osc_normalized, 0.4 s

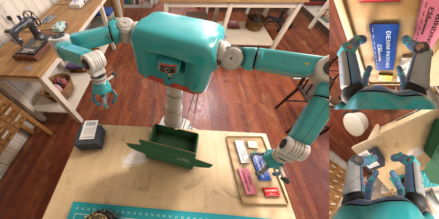R 403 -185 1124, 17 0 -98, 69 71 12, 43, tips 0 -28 123, 28 0 123, 0 28 123, -28 0 123. L 288 587 932, 0 -1 -100, 94 -33 0, 96, tips 0 55 123, 55 0 124, 0 -54 124, -55 0 123. Base. Camera 674 272 1683, -52 -27 -81, -44 90 -2

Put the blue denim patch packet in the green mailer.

[0.000, 0.000, 0.000, 0.000, 0.000, 0.000, 0.32, 0.000, 0.000, 0.000, 0.000, 0.000, 0.000, 0.000, 0.000, 0.000, 0.000, 0.000, 0.000, 0.002, -0.002, -0.009, 0.000, 0.000, 0.000, -0.53, 0.000, 0.000, 0.000, 0.000, 0.000, 0.000, 0.000, 0.000, 0.000, 0.000, 0.000, 0.000, 0.000, 0.000, 0.000]
